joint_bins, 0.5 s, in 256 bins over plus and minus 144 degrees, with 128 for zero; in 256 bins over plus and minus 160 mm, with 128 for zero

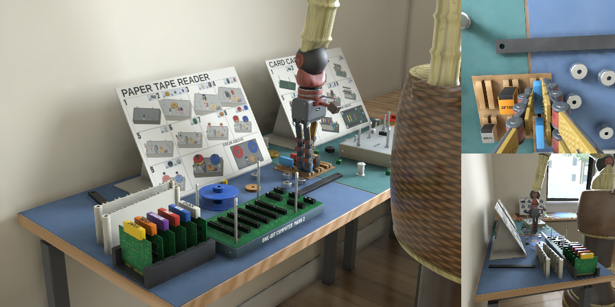R joints -11 41 40 86 1 13 -15, 538 102 40, 0 0 -100, -41 91 0, 11. Torso joints 360. Base. Camera -691 822 538, 88 -36 -32, -38 -93 -1

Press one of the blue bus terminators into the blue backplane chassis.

127 122 128 132 128 129 130 0 128 128 128 128
